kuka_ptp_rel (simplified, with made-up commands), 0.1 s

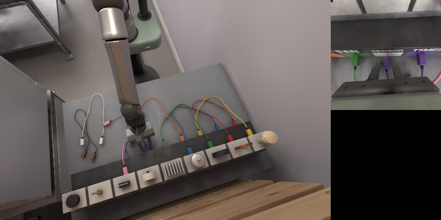R joints 3 44 -3 91 27 15 -33, 727 -42 25, 52 4 -85, 7 -100 0, 32. Torso joints 470. Camera 873 6 804, -35 10 -93, 29 96 0

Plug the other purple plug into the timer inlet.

PTP_REL {A1 0.04, A2 0.06, A3 0.08, A4 0.07, A5 0.01, A6 -0.15, A7 -0.05}
